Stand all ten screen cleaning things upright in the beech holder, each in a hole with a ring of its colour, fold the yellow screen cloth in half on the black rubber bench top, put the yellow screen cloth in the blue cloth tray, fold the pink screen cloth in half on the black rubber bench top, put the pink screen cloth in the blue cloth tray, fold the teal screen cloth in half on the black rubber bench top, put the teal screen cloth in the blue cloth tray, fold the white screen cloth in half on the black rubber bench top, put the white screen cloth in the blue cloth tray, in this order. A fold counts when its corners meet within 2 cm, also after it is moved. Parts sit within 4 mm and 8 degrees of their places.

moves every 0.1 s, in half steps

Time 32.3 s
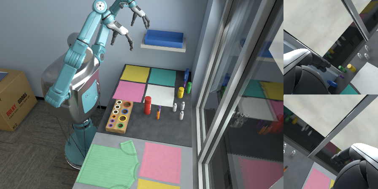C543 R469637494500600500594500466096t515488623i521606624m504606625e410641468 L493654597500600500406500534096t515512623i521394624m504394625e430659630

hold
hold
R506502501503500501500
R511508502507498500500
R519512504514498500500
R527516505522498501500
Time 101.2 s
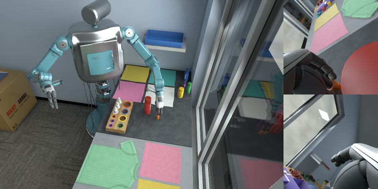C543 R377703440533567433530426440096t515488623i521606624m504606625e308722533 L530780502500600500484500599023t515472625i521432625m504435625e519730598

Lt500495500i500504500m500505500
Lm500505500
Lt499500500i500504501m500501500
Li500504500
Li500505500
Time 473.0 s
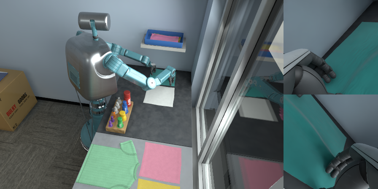C543 R568795607511599489533507594034t515522624i521570625m504571626e511739535 L528793645513599494453501412033t515477624i521429625m505428625e440727641

hold
R500506500i500501500
R499506498
R498504494
R496504490i501502501
R495504489
R497506488
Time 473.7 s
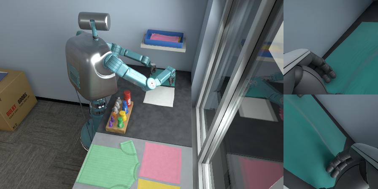C543 R568795606512599489533506594035t515522624i521574626m504571626e511739534 L528793645513599494452501412033t515477624i521429625m505428625e440727641

R497506488
R497508488i500496500
R497508488i500495499
R497506488i500494499
Ri500493499
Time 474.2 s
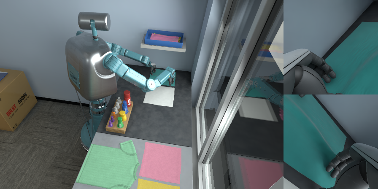C543 R568795604512599490533506594035t515522624i521573626m504571626e510740531 L528793645513599494452501412033t515477624i521429625m505428625e440727641

Ri500495499
Ri500496499
R498506497498500501500
R499504498
hold
Ri500499500
R499506498
hold
Ri499500501
R499508498
Ri500501501
R500510496i500502500
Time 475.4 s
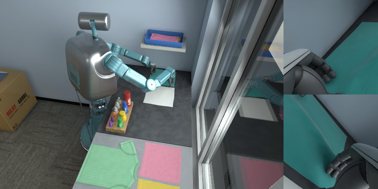C543 R567795604511599490533506594033t515522624i521569625m504571626e510740531 L528793645513599494453501412033t515477624i521429625m505428625e440727641

R500510493
R499510491i500503500
R498508489
R498508489i500502501
R498510489
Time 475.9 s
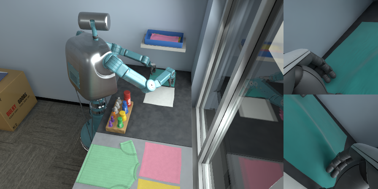C543 R567795603511599490533506594035t515522624i521572625m504571626e510740530 L528793645513599494453501412033t515477624i521429625m505428625e440727641

R497510488
R498510489
Ri501497500
Ri501496499
Ri501495499
Ri500494499
Ri500493499
Ri500492499
Ri500492499
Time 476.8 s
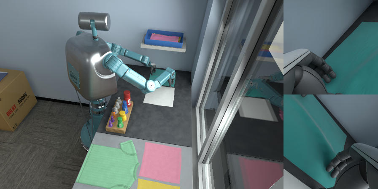C543 R567795602511599490533505594035t515522624i521574626m504571626e510741529 L528793645513599494453501412033t515477624i521429625m505428625e440727641

R499508491i500492499
R499506491
R499504491i500494499
R498504494
hold
